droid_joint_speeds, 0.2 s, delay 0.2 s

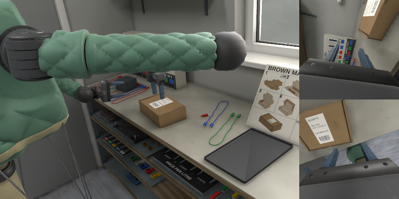R joints 82 39 -99 119 -103 81 -85, 624 -72 183, 0 0 -100, -22 -98 0, 70. L joints 36 63 -84 135 -46 -63 10, 585 204 161, 97 -21 -13, -13 3 -99, 60. Torso joints 779. Base. Camera -112 -1029 699, 53 75 -41, 77 -62 -13

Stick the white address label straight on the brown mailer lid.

done
